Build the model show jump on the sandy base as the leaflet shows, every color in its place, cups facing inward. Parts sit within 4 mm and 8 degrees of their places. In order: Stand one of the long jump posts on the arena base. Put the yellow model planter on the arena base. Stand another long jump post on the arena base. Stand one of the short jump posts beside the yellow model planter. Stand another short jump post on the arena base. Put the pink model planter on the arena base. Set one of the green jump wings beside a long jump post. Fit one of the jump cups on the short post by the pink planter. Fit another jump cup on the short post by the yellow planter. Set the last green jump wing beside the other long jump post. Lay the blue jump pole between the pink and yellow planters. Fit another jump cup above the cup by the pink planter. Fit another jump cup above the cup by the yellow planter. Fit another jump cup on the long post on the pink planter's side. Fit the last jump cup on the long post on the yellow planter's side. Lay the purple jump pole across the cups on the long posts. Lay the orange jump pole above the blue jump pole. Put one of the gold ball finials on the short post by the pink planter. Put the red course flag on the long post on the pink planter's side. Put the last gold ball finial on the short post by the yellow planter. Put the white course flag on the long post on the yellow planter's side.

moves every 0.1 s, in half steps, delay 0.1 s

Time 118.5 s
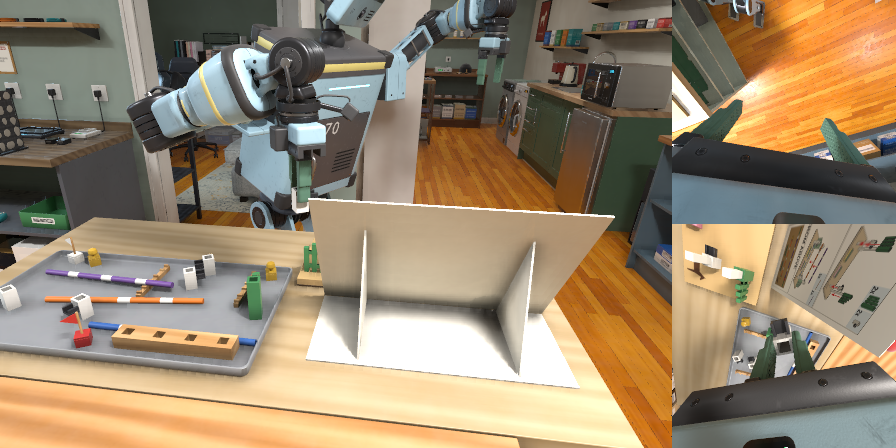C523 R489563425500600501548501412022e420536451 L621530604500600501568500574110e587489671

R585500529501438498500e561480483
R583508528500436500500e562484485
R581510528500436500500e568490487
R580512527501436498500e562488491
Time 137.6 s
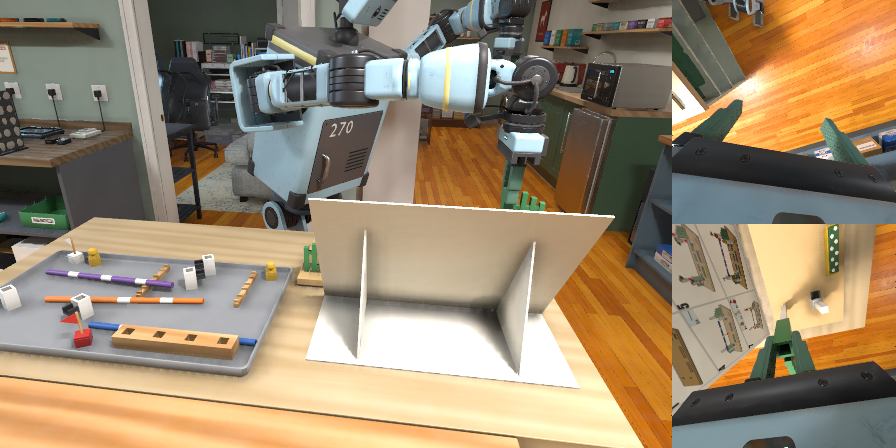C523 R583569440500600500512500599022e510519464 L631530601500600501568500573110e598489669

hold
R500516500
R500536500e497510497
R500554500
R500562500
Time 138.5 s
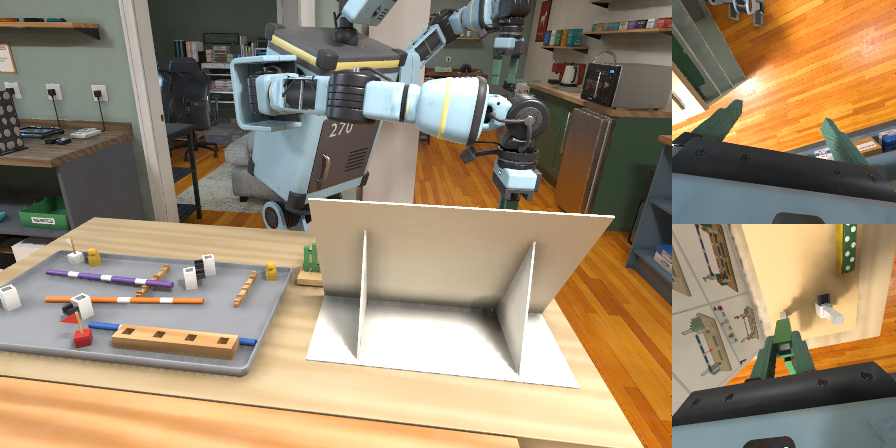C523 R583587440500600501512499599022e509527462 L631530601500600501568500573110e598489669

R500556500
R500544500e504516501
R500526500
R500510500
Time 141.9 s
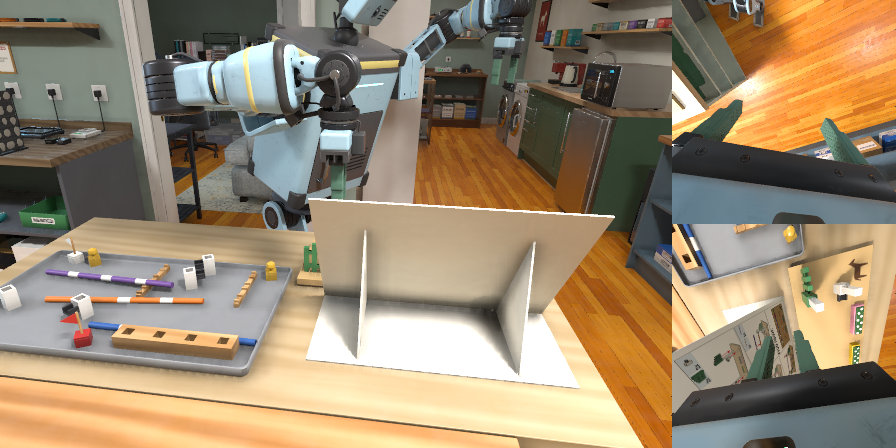C523 R499568434501600500513500599028e425522453 L631530601500600500568500573110e598489670

R372514472499502502500
R377534471
R379550470
R384556469e445538555
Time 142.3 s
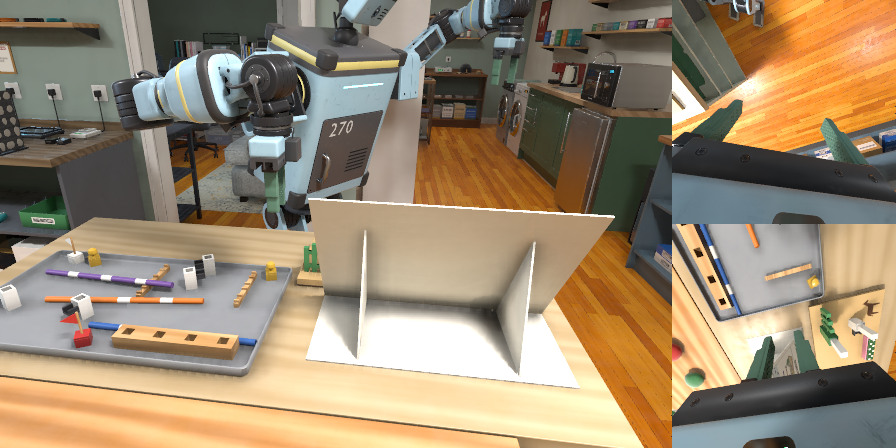C523 R472571428500600500514500599028e406531464 L631530601500600500568500573110e598489670

R386558468e455534552
R387560466e461530548
R388558464e469522542
R389560465e478516533
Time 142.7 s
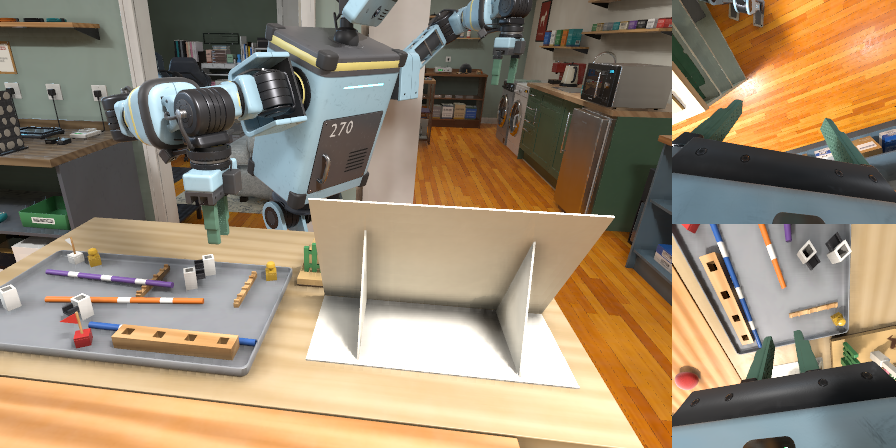C523 R448583420501600500514499599028e395538476 L631529601500600500568500573110e598489670

R390558463e485510526
R391560459e491504514
R393560460e497502503
R407554462499500502500e504502495 Le502504501
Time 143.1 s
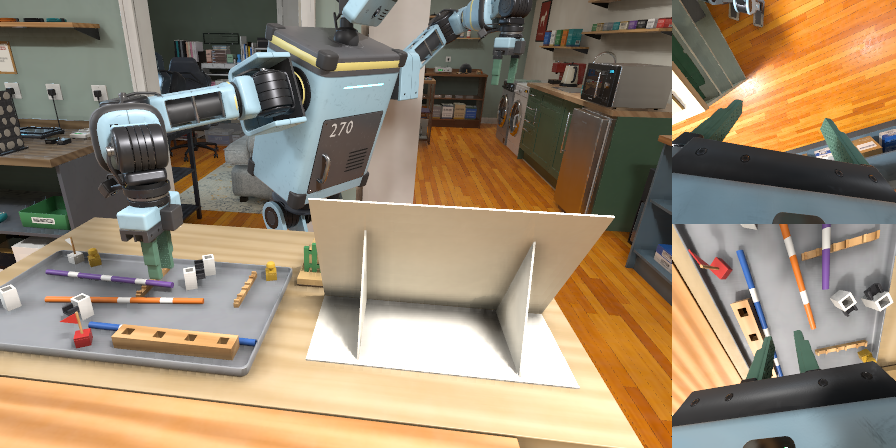C523 R427594413501600501514499599028e391541481 L631530601500600500568500573110e598489669

R426548469e510504489
R456544479
R484540490
R497528497
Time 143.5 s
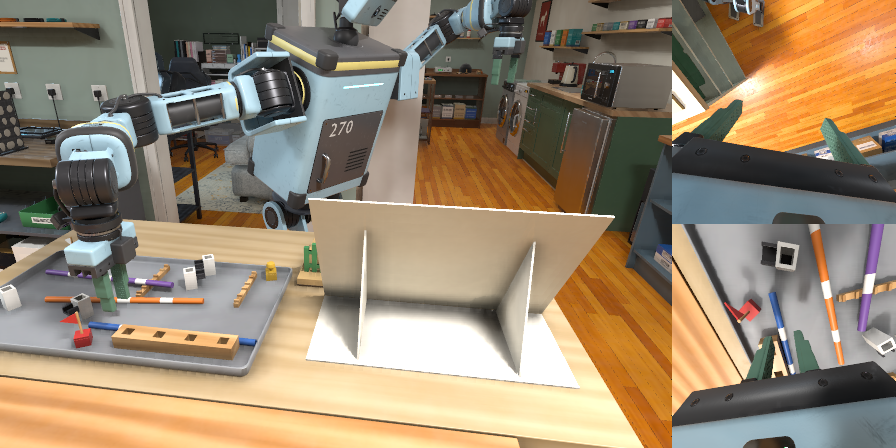C523 R408607405500600501514499599028e392541480 L631529601500600500568500573110e598489670

R503512499
R503504499
hold
hold
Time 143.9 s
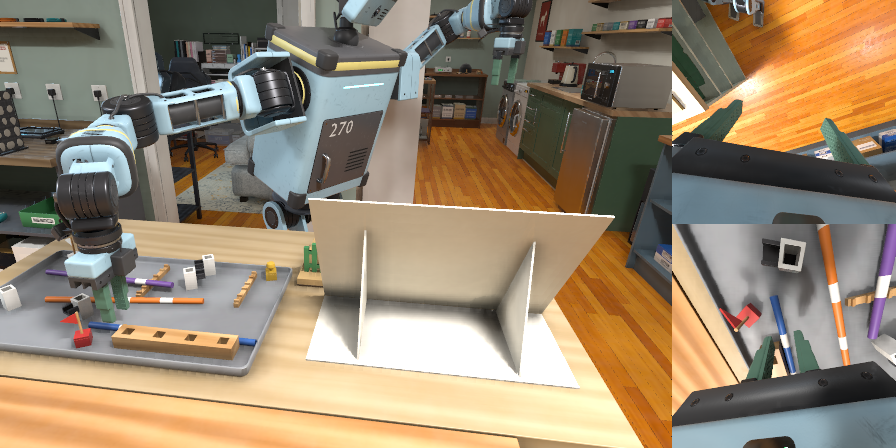C523 R408611405500600501514500599028e393541479 L631530601500600501568500573110e598489670

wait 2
R499514502500502500500
R501528503
R500532500
R500530500
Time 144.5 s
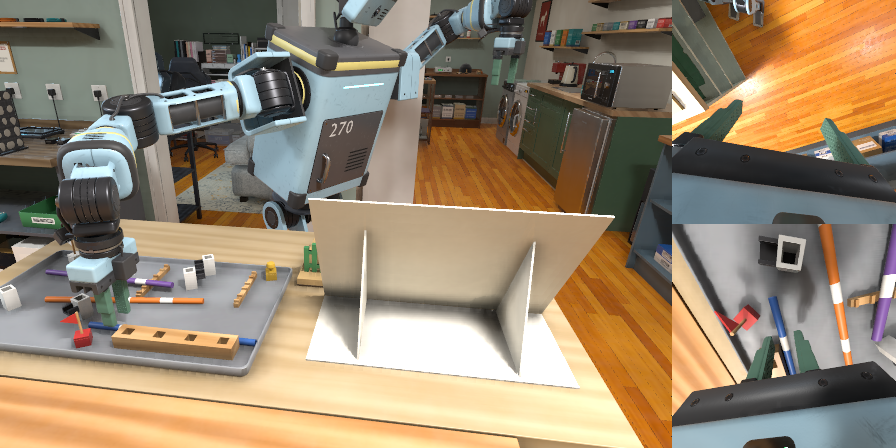C523 R408613405500600501515500599028e393541479 L631530601500600501568500573110e598489670

R500520500
R500510500
hold
hold
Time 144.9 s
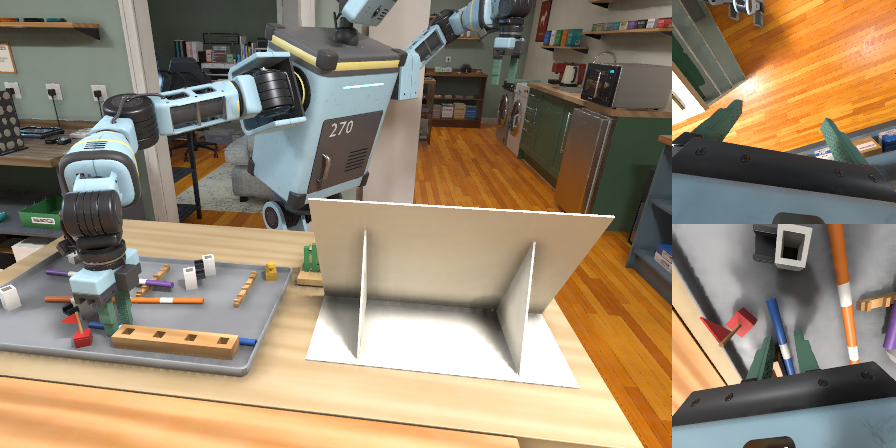C523 R408618405500600501515499599028e394541477 L631530601500600501568500573110e598489670

R500500500500500500472
hold
hold
hold
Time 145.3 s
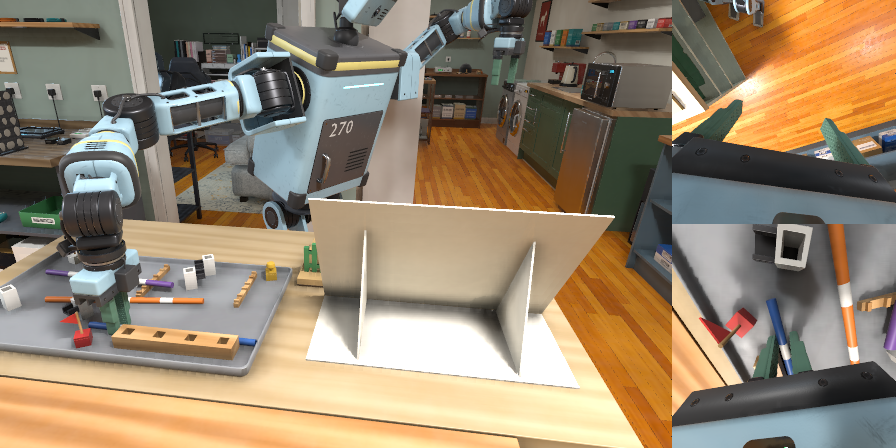C523 R408619405500600501515500599012e394541477 L631530601500600501568500573110e598489670

hold
hold
R500480500
R501460503
R503444510
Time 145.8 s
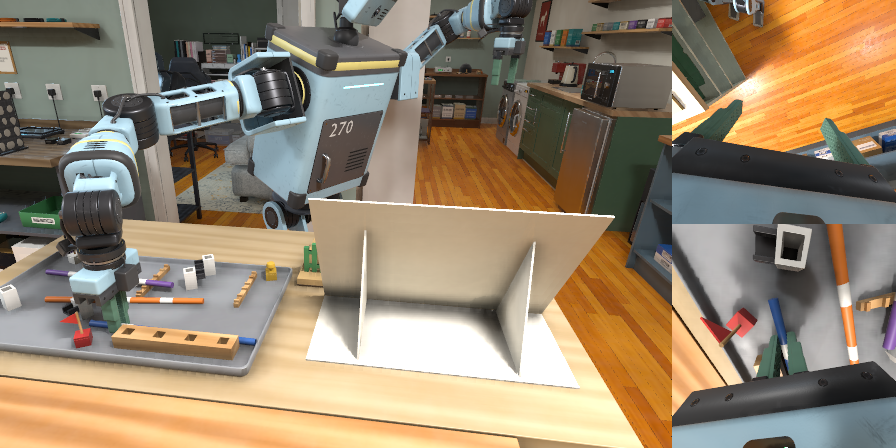C523 R408617405500600501515499599011e394541478 L631530601500600501568500573110e598489670

R506434521e480508529
R512424544e470516545
R523416569
R536410582501500498500
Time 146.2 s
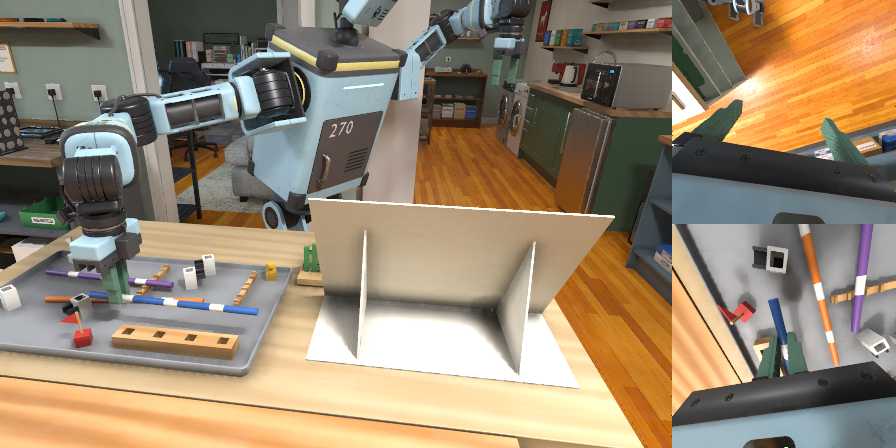C523 R409603410500600500515500599011e389542484 L631530601500600501568500573110e598489669

R547408586
R562406580e480476535
R573412571e489448515
R593430561e497440497
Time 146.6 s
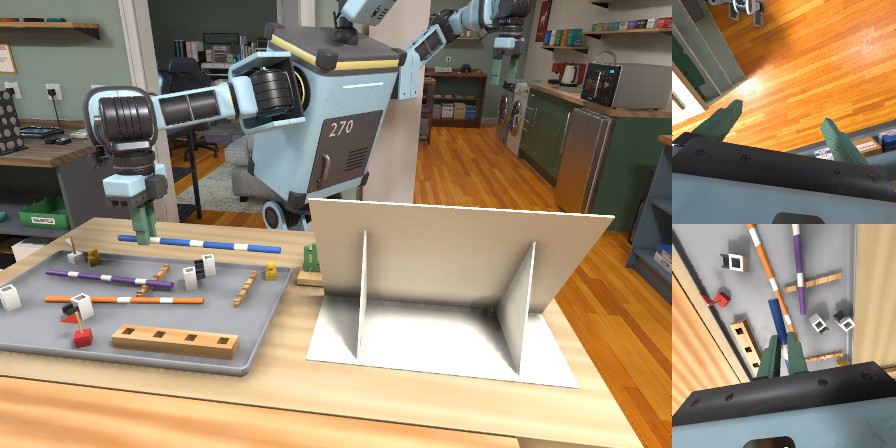C523 R419583428500600499515501599011e383541495 L631530601500600501568500573110e598489670

R613454553503498497500e508454477
R629474544e523474451
R636494535
R640500528501498498500
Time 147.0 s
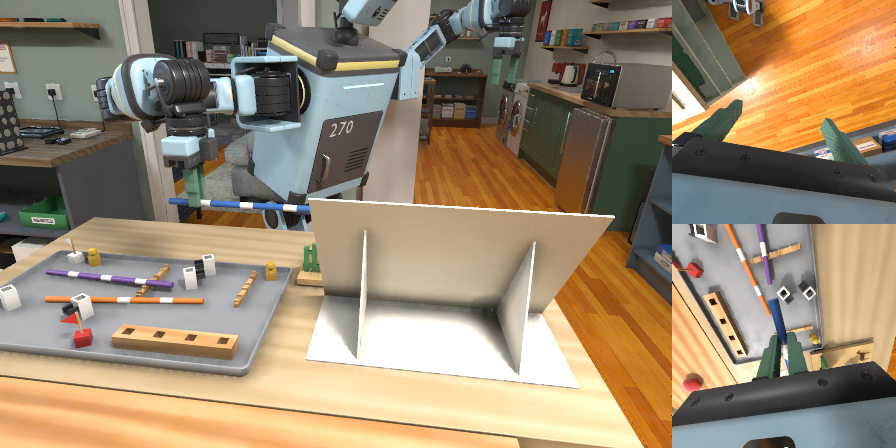C523 R441572439500600500514500599011e385532491 L631530601500600500568500573110e598489670

R640502524
R638502523501500496500
R636500527499500496500
R637500532
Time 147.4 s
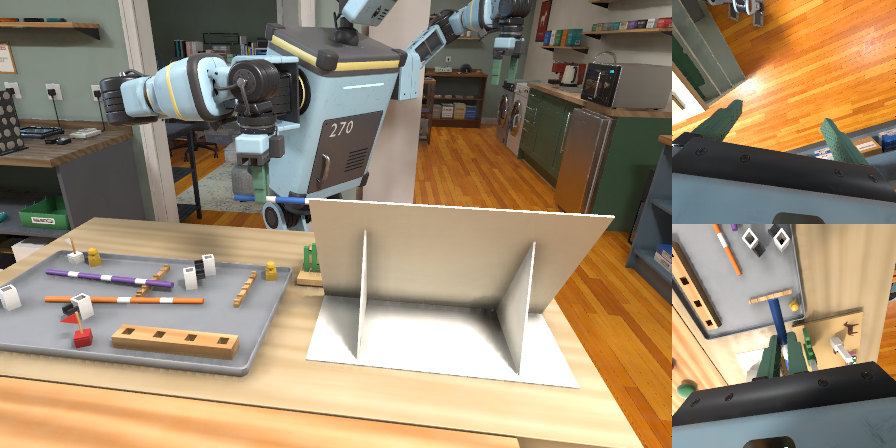C523 R466572445501600500513500599011e398530472 L631530601500600501568500573110e598489669

R635502537501498498500
R631506542e610496430
R626514547e613500441
R613540547499500497500e606508456
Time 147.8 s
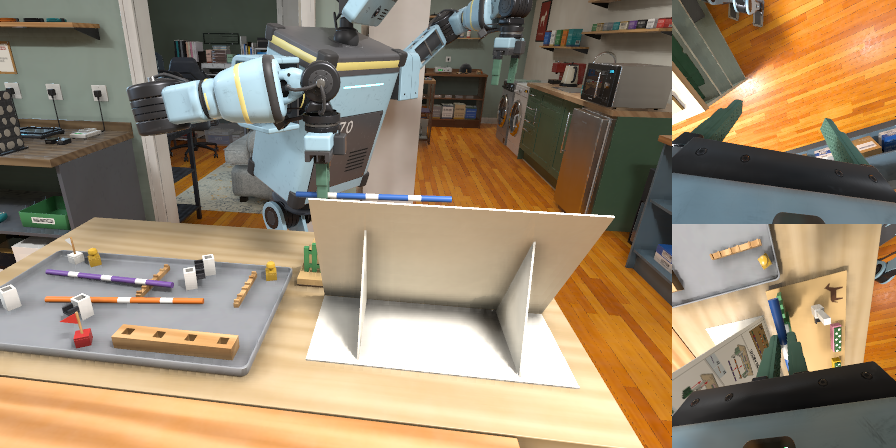C523 R499573454502600500513499599011e421530454 L631530601500600501568500573110e598489669

R595572543
R566596529499498496500
R539610517
R515594507
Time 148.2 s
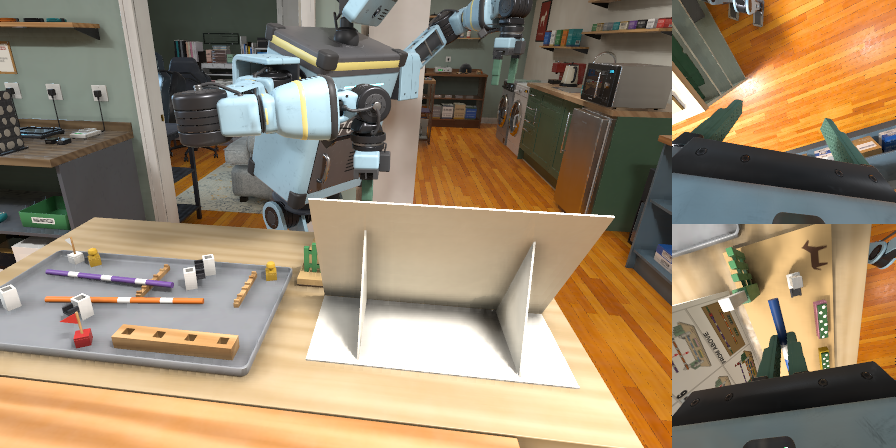C523 R519586462503600500513500599011e442534447 L631530601500600501568500573110e598489670

R502566501
R498538499
R498518499
R498506499
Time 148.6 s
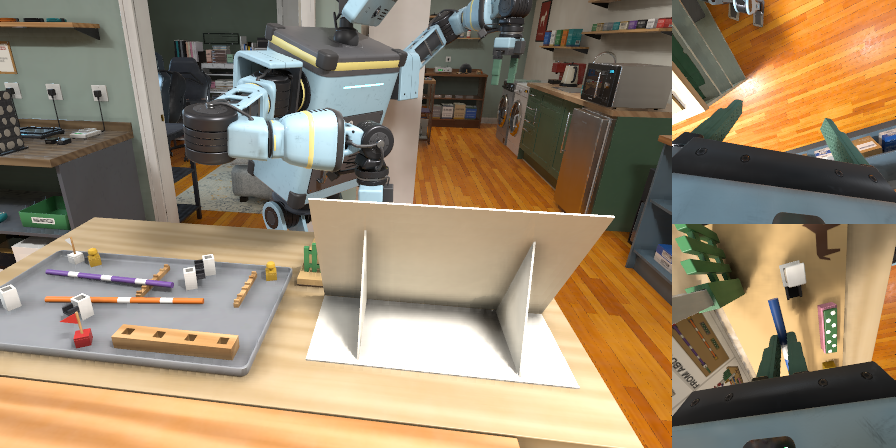C523 R521602464504600500512500599011e444540447 L631530601500600501568500573110e598489670

hold
R498500499
hold
hold
hold
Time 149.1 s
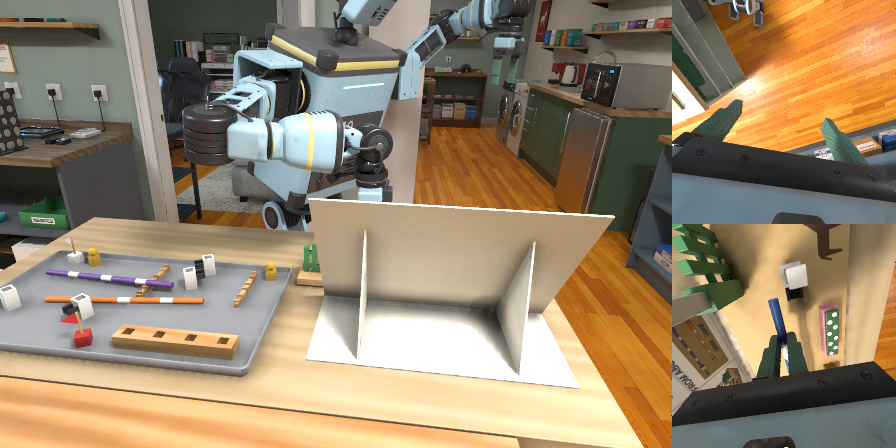C523 R521602464504600500512500599011e443541447 L631530601500600501568500573110e598489670

R501500509
R501500517
R502500526
R501500528502500501500e511496498
R501502522
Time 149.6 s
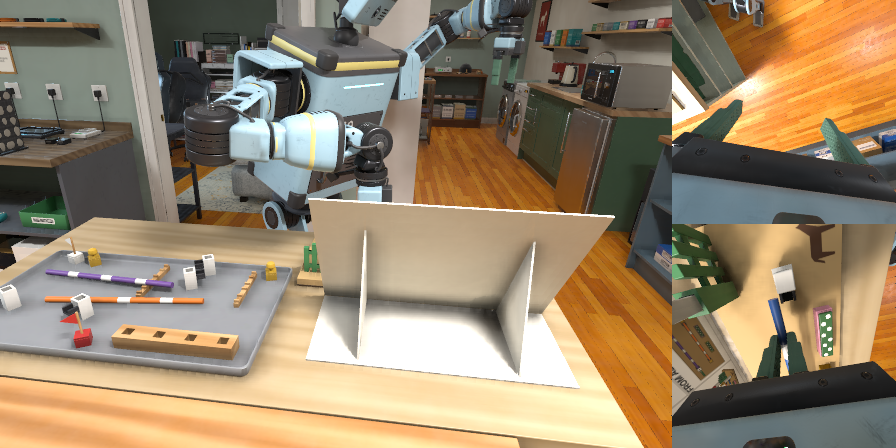C523 R521602467504600500512500599011e444541447 L631530601500600501568500573110e598489670

R502504513
R501510504
R499514502
R497514501
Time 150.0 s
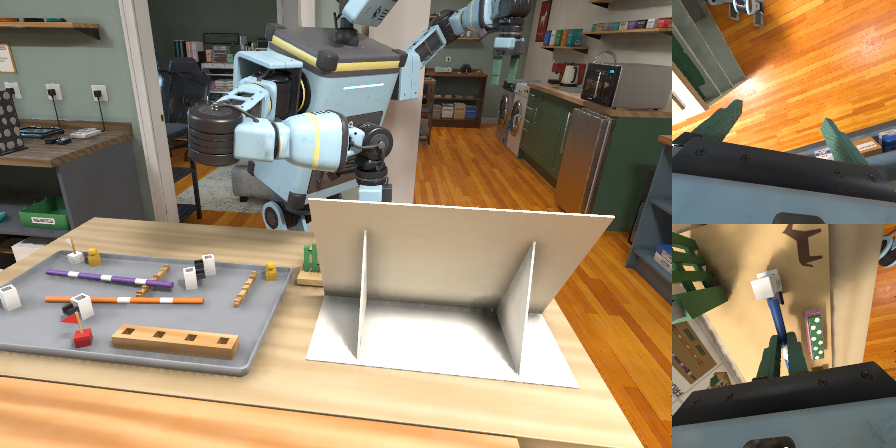C523 R521603470503600501512499599011e446541447 L631530601500600501568500573110e598489669

R497510501
R496508501
R496506501
R498508499499500502500
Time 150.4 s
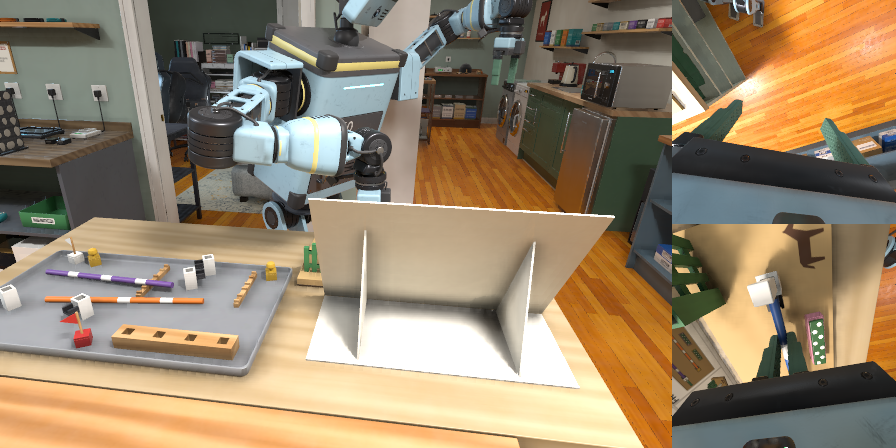C523 R520606470504600501512499599011e445542447 L631530601500600501568500573110e598489669

R500510500499500504500
R500510500501500504500
R502508501501500504500
R503506499501500504500
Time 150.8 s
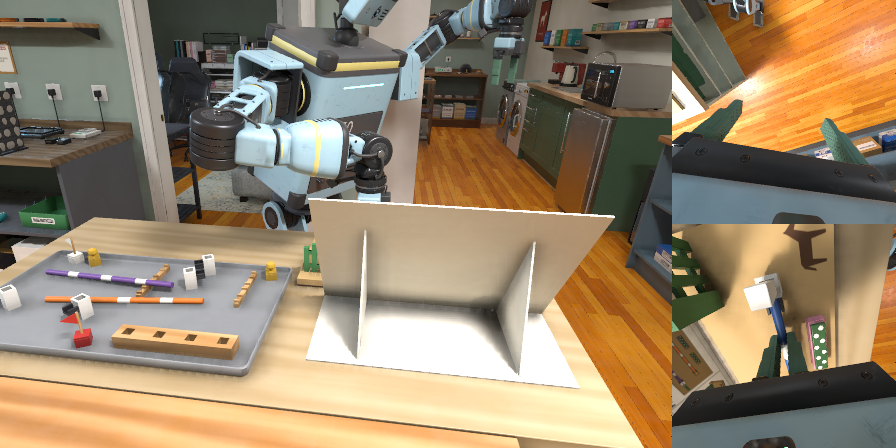C523 R520608470502600500512500599011e446543447 L631530601500600501568500573110e598489669

hold
hold
hold
R500500500500500500517
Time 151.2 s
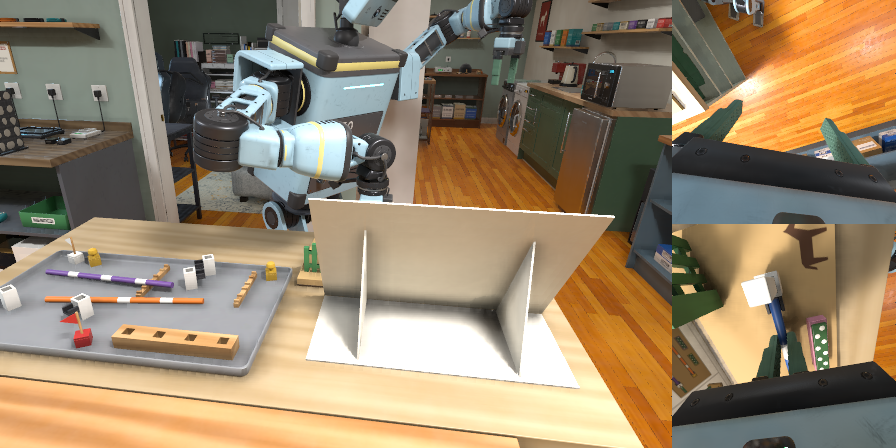C523 R520609470499600501512499599011e448543447 L631530601500600501568500573110e598489669

hold
hold
hold
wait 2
R500480500
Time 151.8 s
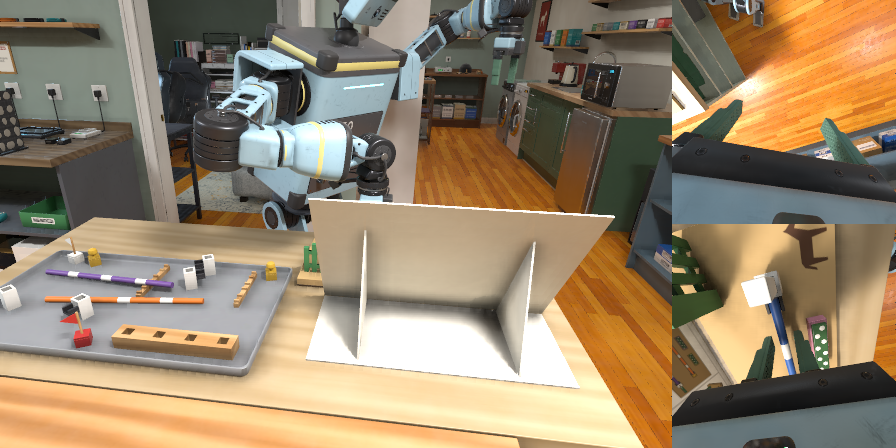C523 R520609470499600501512499599028e448543447 L631530601500600501568500573110e598489669

R498458499
R488430492
R476408483500498500510
R463390473500496500500
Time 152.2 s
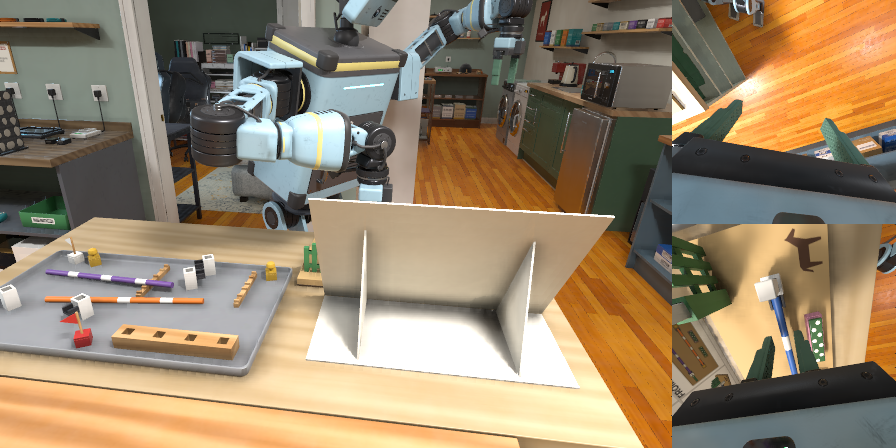C523 R520600469499600501512499599028e446540447 L631530601500600501568500573110e598489669

R450386466502494501500e447452512
R436406457502492501500e432462519
R420434450500488500500e418478529
R401470443499484502500e402492541
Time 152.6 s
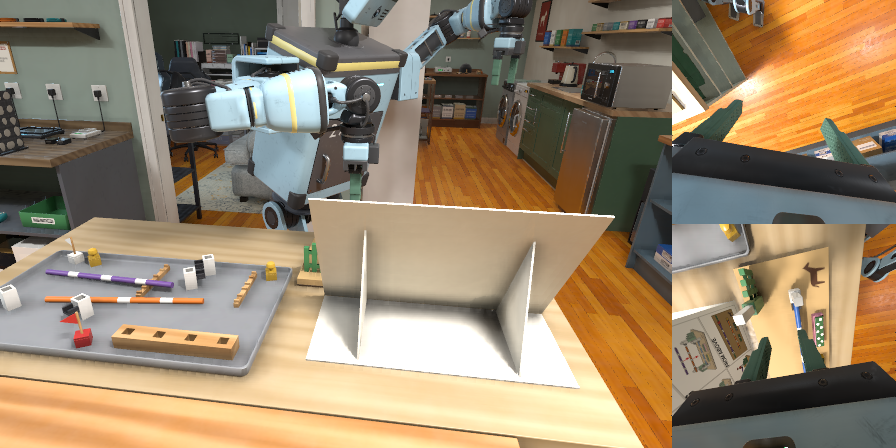C523 R509578462500600501508499600038e434531449 L631530601500600500568500573110e598489670

R386496443499482502500
R381522447500480500500
R379538453500478500500
R380548462499478502500
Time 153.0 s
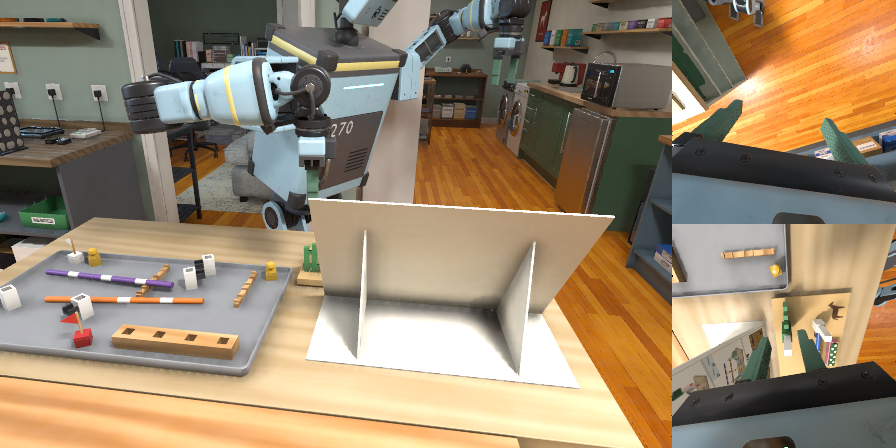C523 R487575450500600501495499600038e411531460 L631530601500600500568500573110e598489670

R382550468499478502500
R381552477499478502500e428496583
R377552482498480499500e437496586
R377552490498482499500e443494588
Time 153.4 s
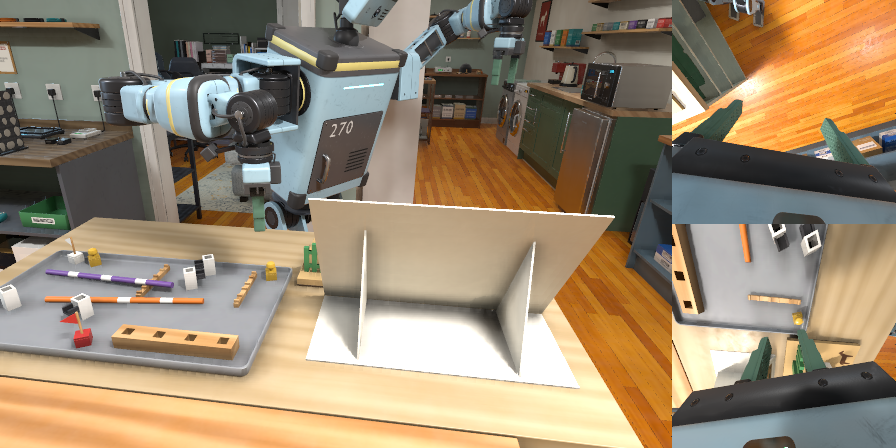C523 R461586443499600501478499598038e393530478 L631530601500600500568500573110e598489670

R377552496499484502500e456492580
R390550501499486502500e466492571
R410548503500490500500e478496554
R442544502500494500500e488498530
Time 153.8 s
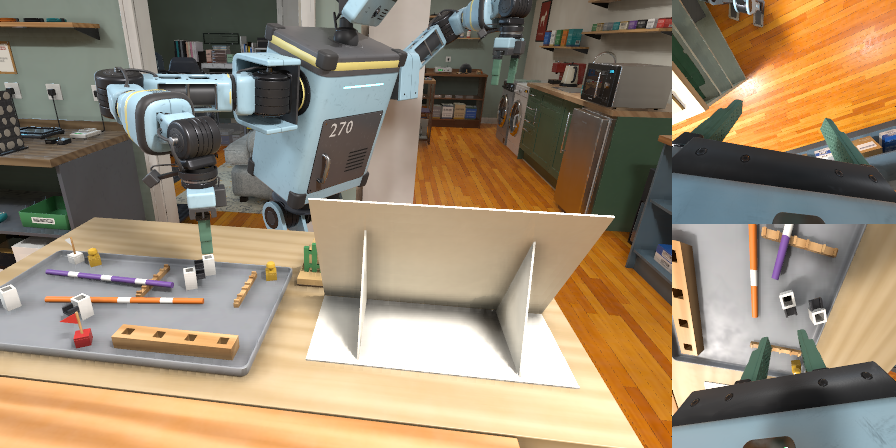C523 R436598441500600501467499594038e383529495 L631530601500600501568500573110e598489669

R472542501e498502506
R493528502
R500512500
hold
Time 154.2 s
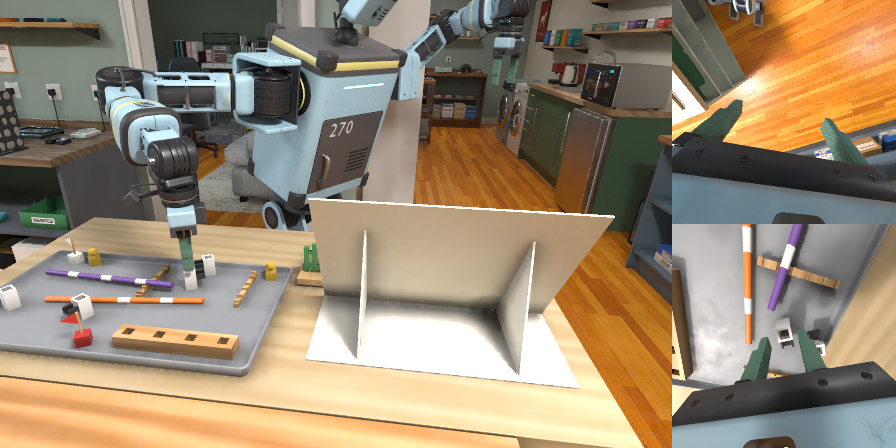C523 R428606442500600501464499593038e381529499 L631530601500600501568500573110e598489670

hold
hold
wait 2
R500514500
R498530499
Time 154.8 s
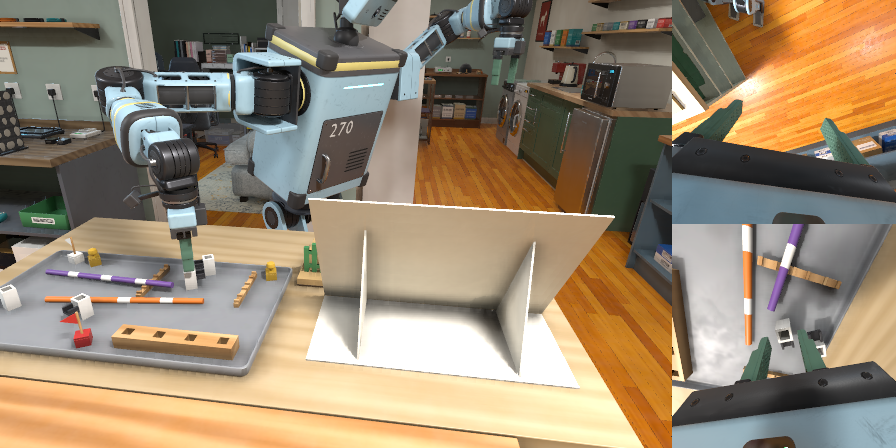C523 R428606442500600501464499593038e381529499 L631530601500600501568500573110e598489669

R498534499500498500500
R500530500
R500520500
R500510500
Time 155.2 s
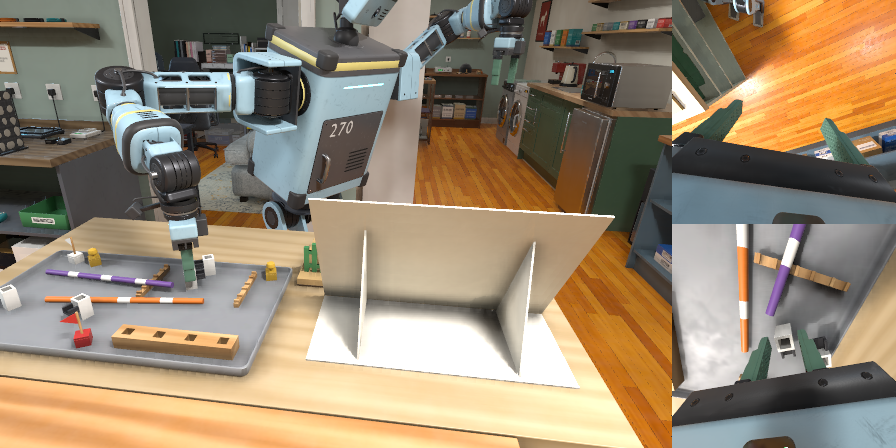C523 R428612442500600501464499593038e382529496 L631530601500600501568500573110e598489669

R500504500
hold
hold
R500500500500500500462
hold
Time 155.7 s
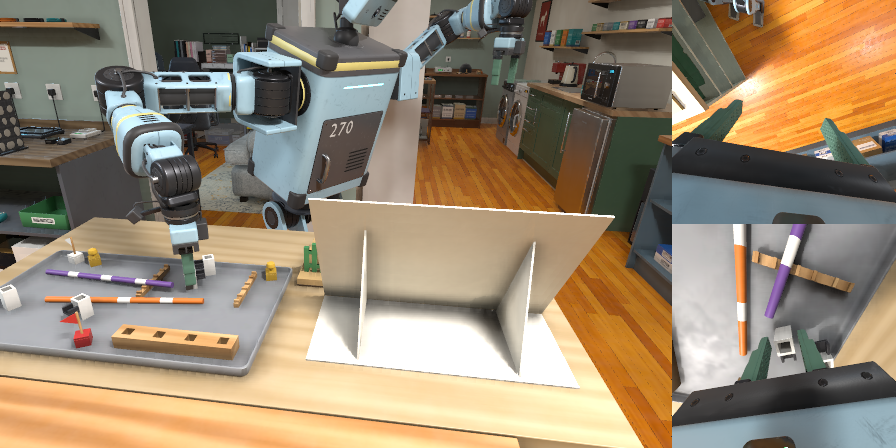C523 R428614442500600501464499593038e382529496 L631530601500600501568500573110e598489669

hold
hold
hold
hold
R500482500
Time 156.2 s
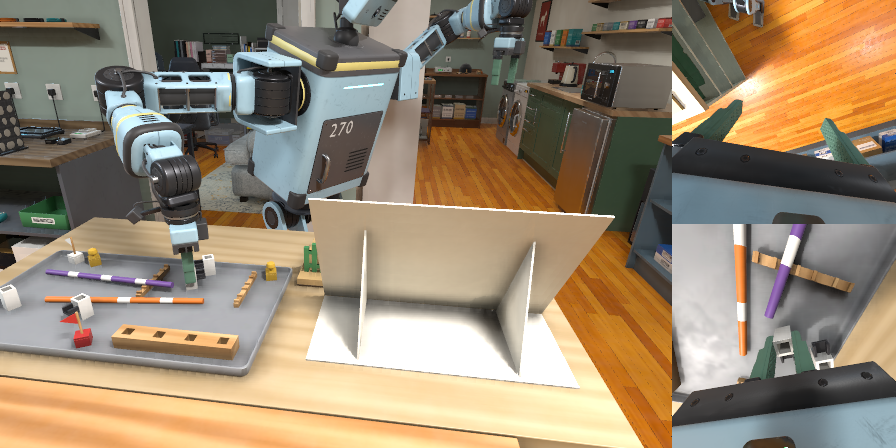C523 R428614442500600501464499593022e382529496 L631530601500600501568500573110e598489669

R502462501e496502511
R519450500500502500500e498502506
R545444498500506500500e504502489
R577440498500510500500
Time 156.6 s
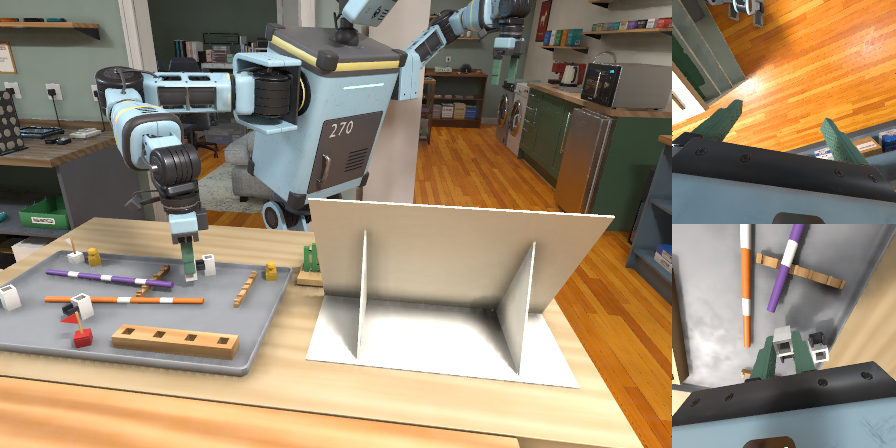C523 R429607442500600500464500593022e382529498 L631530601500600501568500573110e598489669

R599436500500512500500
R612436506500516500500
R614436513501518498500
R611436521501520498500
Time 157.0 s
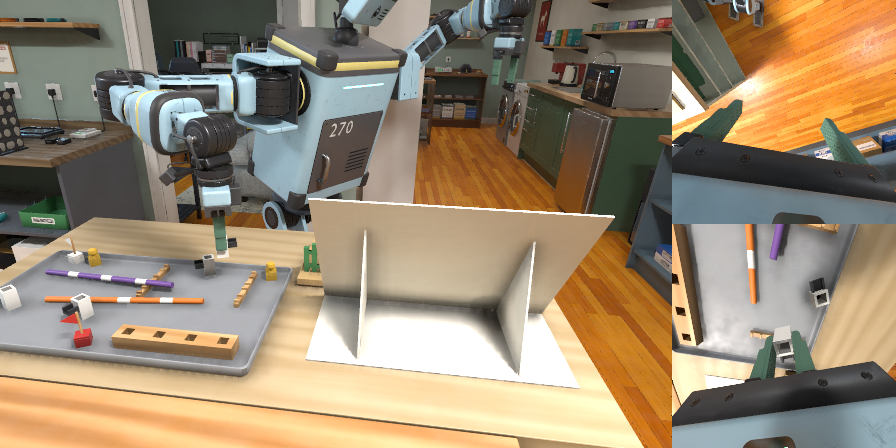C523 R448594442499600500473500596022e387529487 L631530601500600501568500573110e598489669

R609436526502522501500
R607436532502522501500
R605438540501522498500
R604442548501522498500
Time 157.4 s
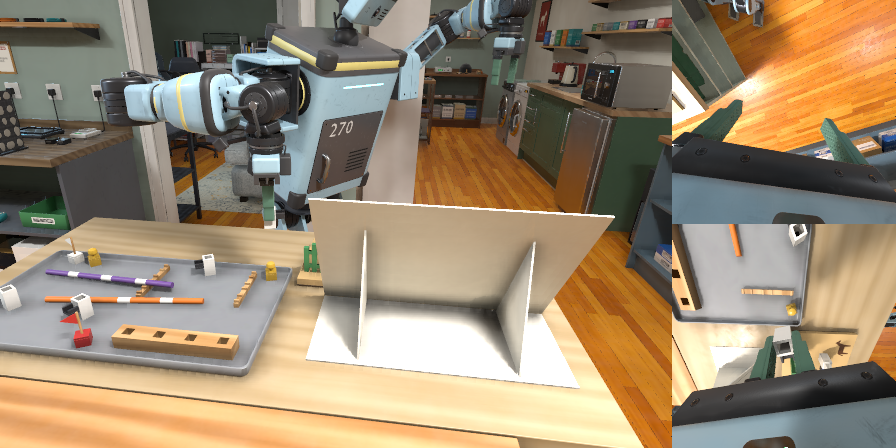C523 R472580448499600500488499599022e399530471 L631530601500600501568500573110e598489669

R602450555500522500500
R601476564502520501500e598492434
R597508569503518499500
R584532564501516498500
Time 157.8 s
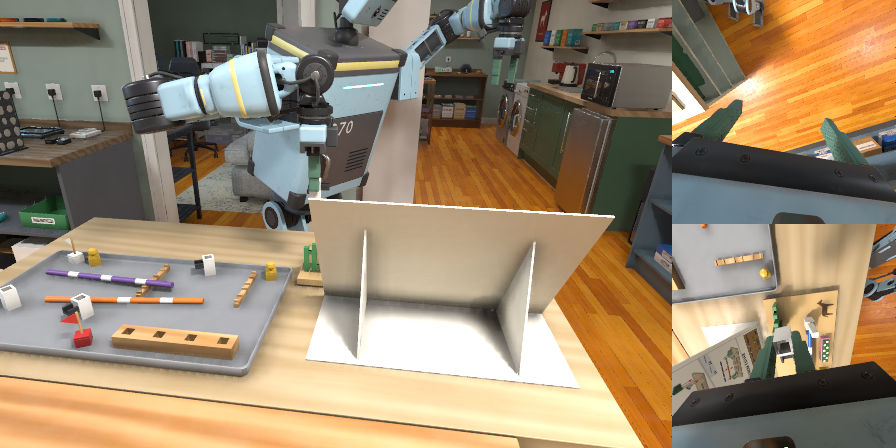C523 R493570460499600500504500600022e418530456 L631530601500600501568500573110e598489669

R564546555500512500500
R537548534
R516542516
R503528503
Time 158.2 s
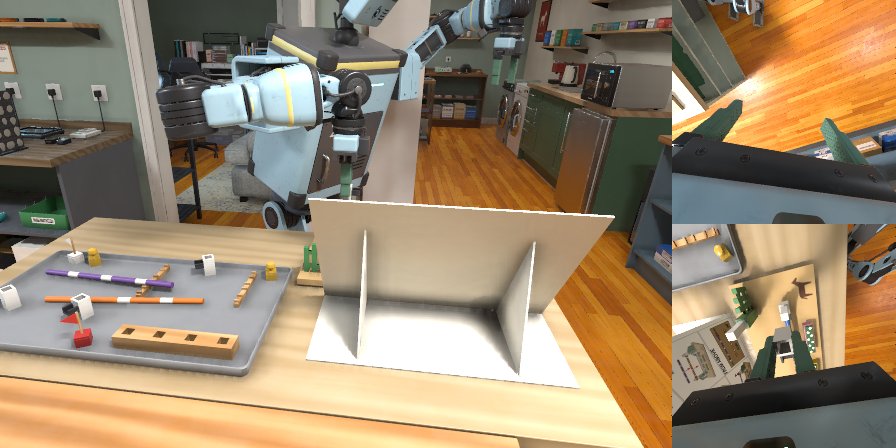C523 R507578471499600500512500599022e434531449 L631530601500600501568500573110e598489669

R500514500
hold
hold
hold
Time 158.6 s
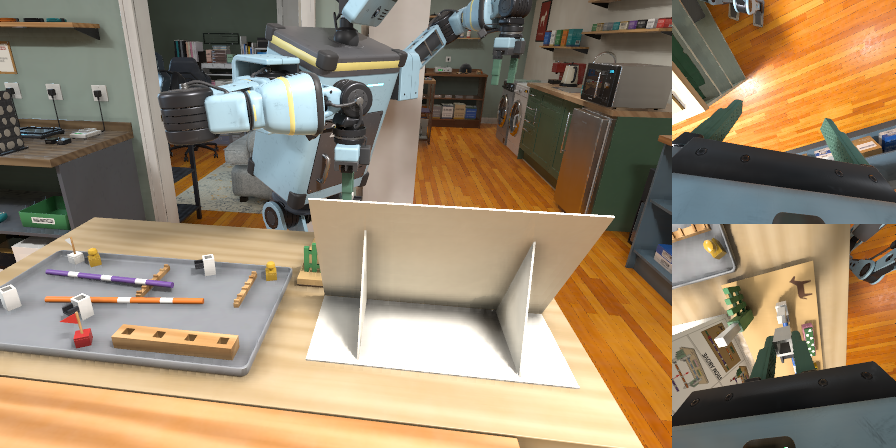C523 R508582472499600501512499599022e434533449 L631530601500600501568500573110e598489669

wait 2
R494502500
R485504501
R480508502
R482514502
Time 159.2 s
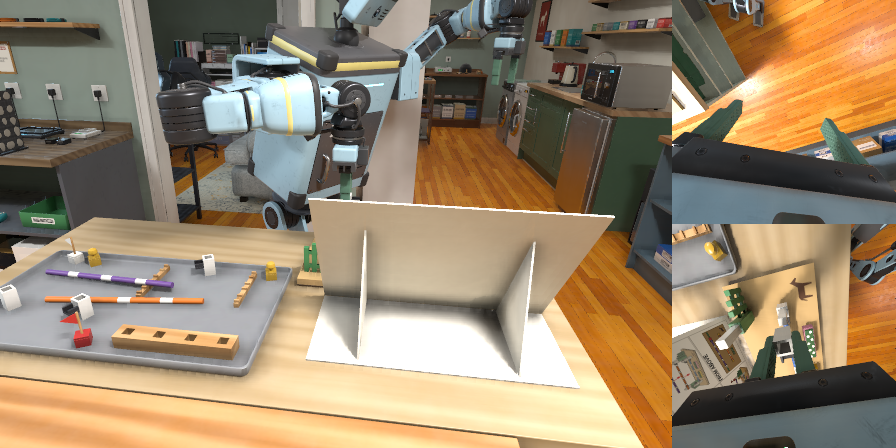C523 R506583472499600501512499599022e433533450 L631530601500600501568500573110e598489669

R489516502500502500500
R493516502
R497518501
R500520500
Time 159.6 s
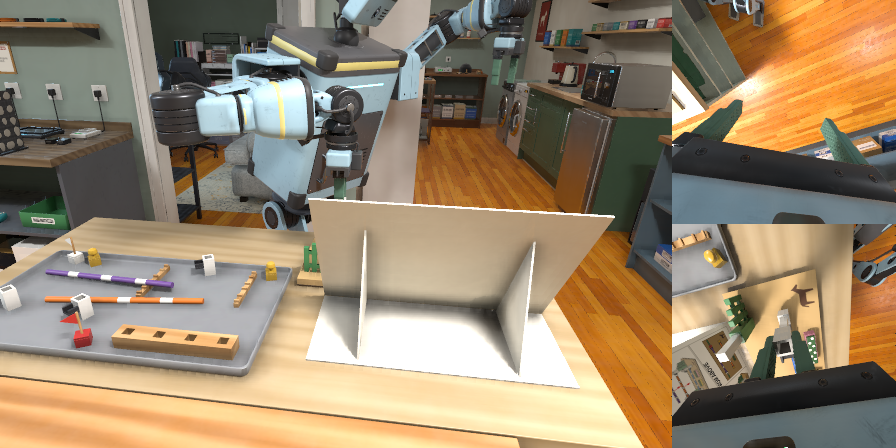C523 R503586472499600501513499599022e429534451 L631530601500600501568500573110e598489670

R500512500
hold
hold
R500520500
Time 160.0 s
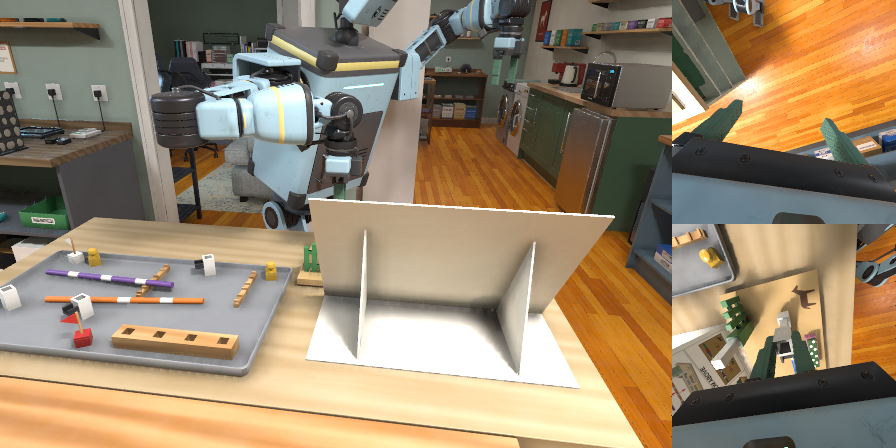C523 R503588472499600501513499599022e429534451 L631530601500600501568500573110e598489669

R500542500
R500552500
R500550500
R500534500
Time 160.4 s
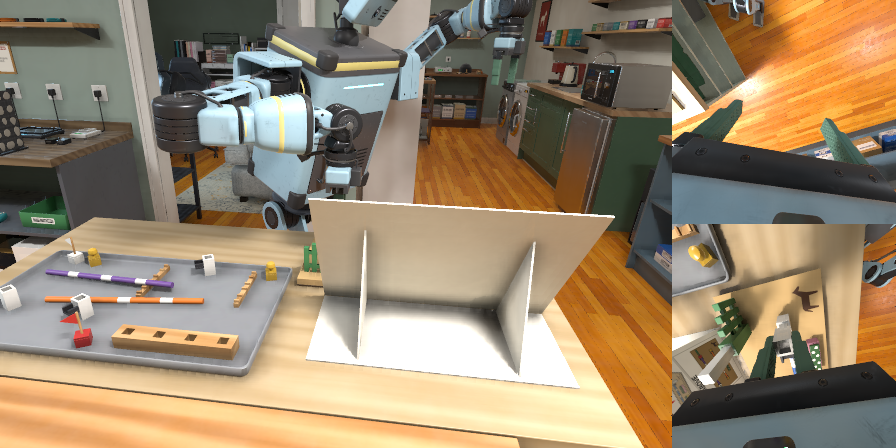C523 R503596472499600501513499599022e429537451 L631530601500600501568500573110e598489669

R500516500
R500504500
hold
hold
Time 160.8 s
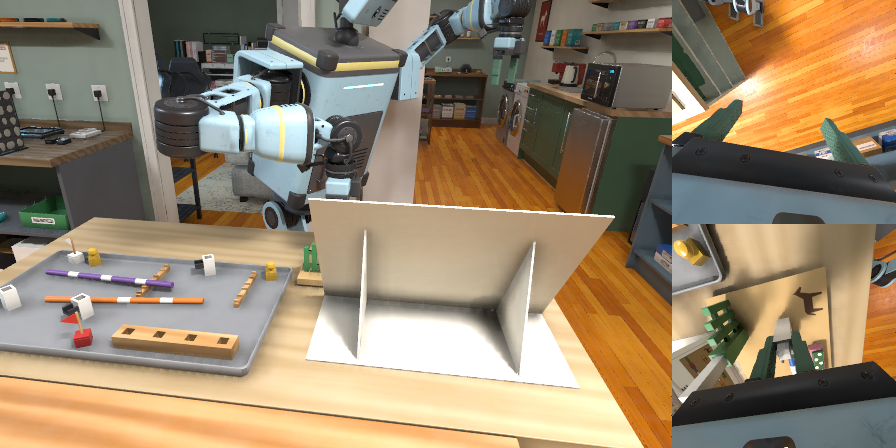C523 R503600472499600501513499599022e430538451 L631530601500600501568500573110e598489670

R500502500500500500517
hold
hold
hold
hold
